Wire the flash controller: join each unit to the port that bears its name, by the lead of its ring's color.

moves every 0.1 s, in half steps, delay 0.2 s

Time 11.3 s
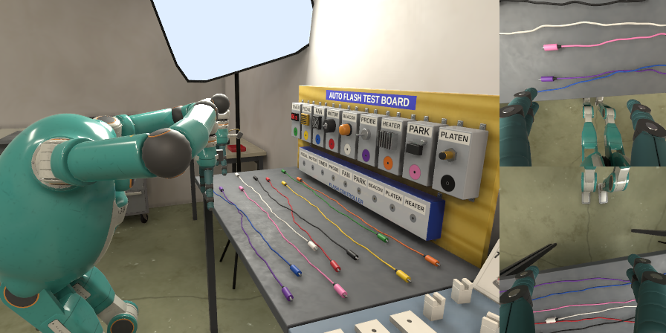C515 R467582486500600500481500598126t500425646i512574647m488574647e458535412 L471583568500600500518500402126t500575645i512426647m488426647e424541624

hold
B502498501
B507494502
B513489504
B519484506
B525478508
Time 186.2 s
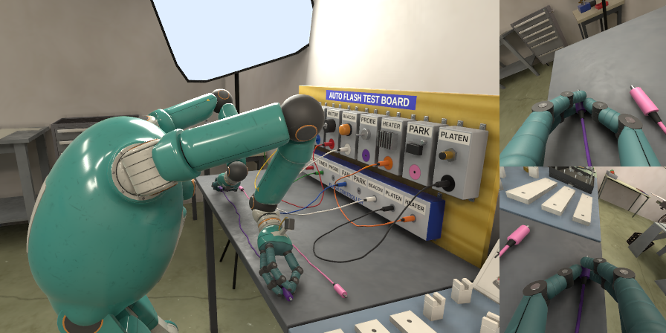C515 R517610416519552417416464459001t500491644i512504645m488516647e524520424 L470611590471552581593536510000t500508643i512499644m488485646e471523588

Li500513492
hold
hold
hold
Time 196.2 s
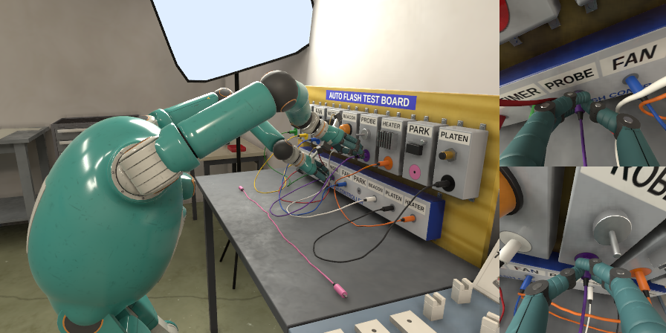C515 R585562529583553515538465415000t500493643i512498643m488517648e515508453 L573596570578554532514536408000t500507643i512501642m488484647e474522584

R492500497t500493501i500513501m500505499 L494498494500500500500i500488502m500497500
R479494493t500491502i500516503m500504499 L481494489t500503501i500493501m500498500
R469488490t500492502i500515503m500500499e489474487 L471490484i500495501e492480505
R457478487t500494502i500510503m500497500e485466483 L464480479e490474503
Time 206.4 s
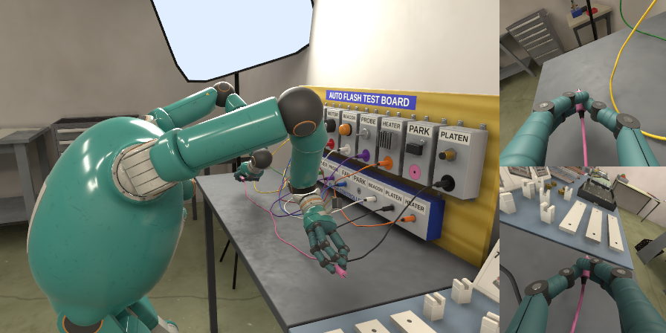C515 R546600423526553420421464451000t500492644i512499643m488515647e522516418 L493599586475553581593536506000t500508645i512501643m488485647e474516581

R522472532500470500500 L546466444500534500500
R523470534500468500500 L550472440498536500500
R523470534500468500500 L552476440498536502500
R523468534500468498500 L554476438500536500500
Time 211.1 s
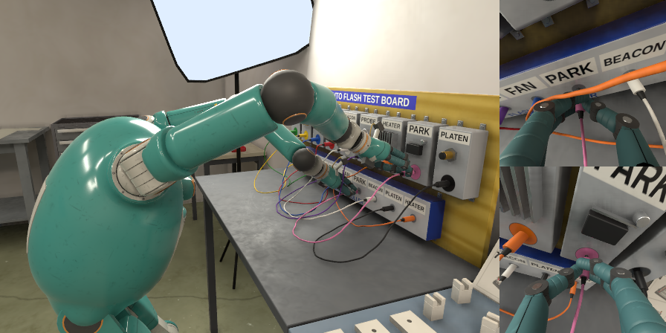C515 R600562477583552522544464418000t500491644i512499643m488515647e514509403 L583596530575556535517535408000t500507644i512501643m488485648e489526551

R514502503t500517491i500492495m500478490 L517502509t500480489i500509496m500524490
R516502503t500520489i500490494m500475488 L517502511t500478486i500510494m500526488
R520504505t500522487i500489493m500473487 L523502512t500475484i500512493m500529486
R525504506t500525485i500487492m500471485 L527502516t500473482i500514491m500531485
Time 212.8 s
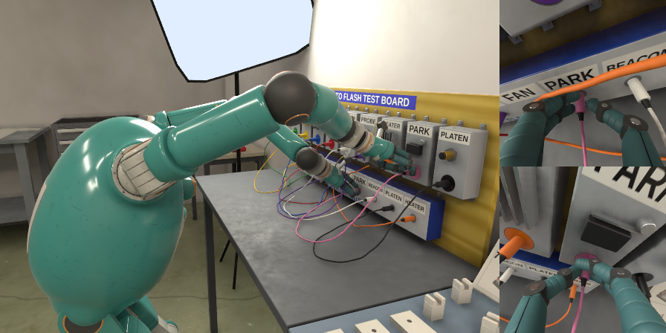C515 R602562478582552522544464418000t500490644i512498642m488517647e516509405 L586596531575556535517535408021t500520645i512484645m488479646e489528550

R481494493t500486501i500523503m500511499e491490491 L469492490e492474505
R475494494t500490501i500517503m500504500e489488487 L457492487t500498500m500501500e490468505
R471492492t500495501i500511502e487488483 L447492486
R465492489 L439492486
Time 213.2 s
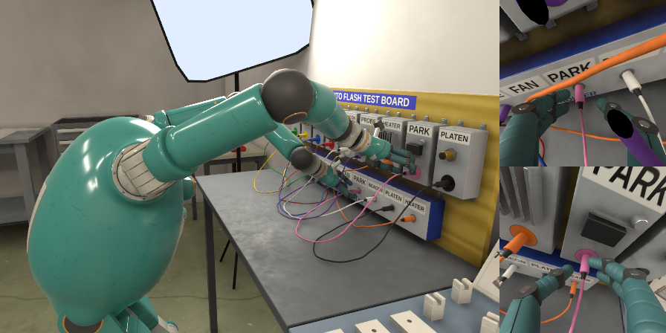C515 R599561477582552522544464418030t500476645i512518645m488529646e514508403 L580595529575556534516535408039t500529645i512474647m488473646e488524551

R461492487 L433494487
R457488487t500499500i500502500 L425488487
R453486485 L419482490
R447488482 L421468496e473448514
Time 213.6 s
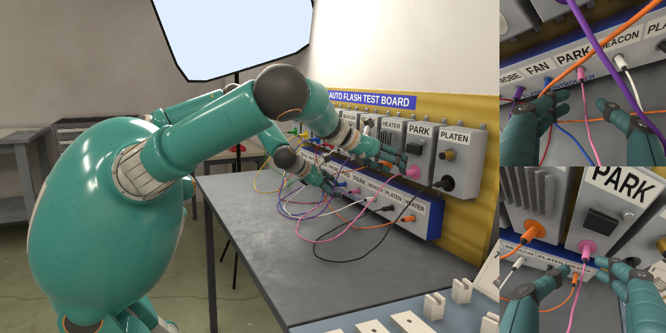C515 R591559474583552522544464418036t500473645i512525647m488527647e511506398 L566593526575556534516534408037t500527646i512474647m488473646e485517554

R443492482 L428452501
R440494480 L440434506
R441496482e475494466 L453422514
R441498482e478500470 L463412519
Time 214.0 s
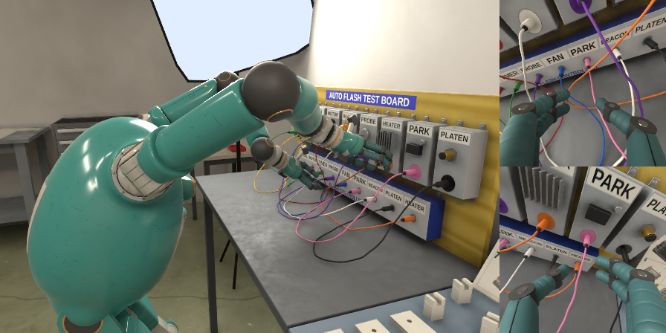C515 R579557470583552522544464418037t500473645i512527646m488527647e507505391 L550584525576556534516534408037t500527646i512474647m488473646e480507558

R443500482e484512467 L471408520
R451500484e488516471 L479420518
R463500487 L485434515
R475502492 L489458511
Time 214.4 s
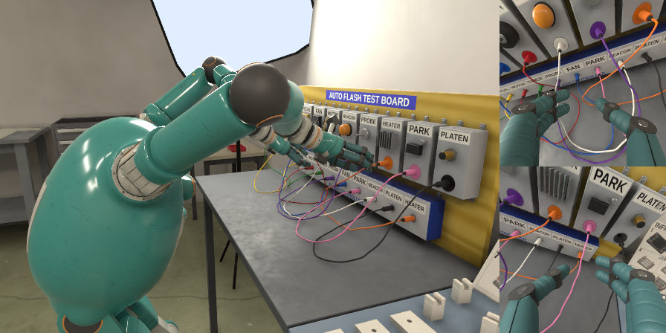C515 R566556466583552522544464418037t500472645i512527646m488527647e502506384 L542565529575556534516534408037t500527646i512474647m488473646e469494565

R486500497 L492474507e487496517
R494500498
L500498502
hold
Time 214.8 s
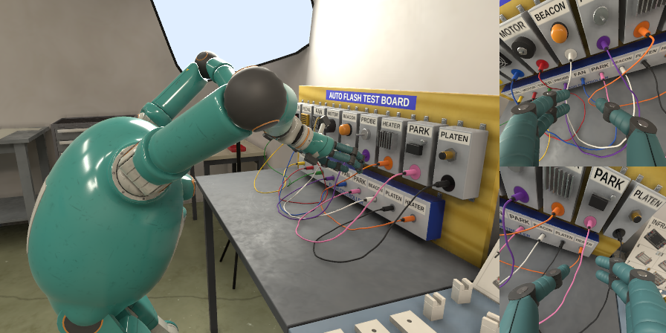C515 R561556465583552522544464418037t500472645i512527646m488527647e500508380 L540557531575556534516534408037t500527646i512474647m488473646e462490569

hold
hold
hold
hold
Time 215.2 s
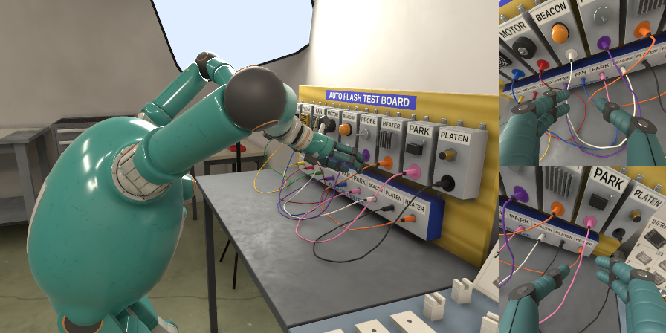C515 R561556465582552522544464418037t500472645i512527646m488527647e500508380 L540556531575556534516535408037t500527646i512474647m488473646e462490570

hold
hold
hold
hold
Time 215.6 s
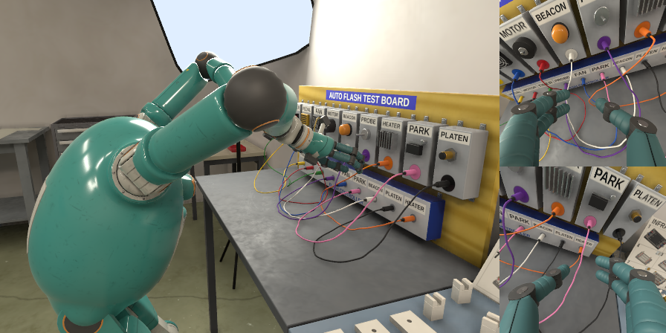C515 R561556465582552522544464418037t500472645i512527646m488527647e500508380 L540556531575556534516535408037t500527646i512474647m488473646e462490569

done
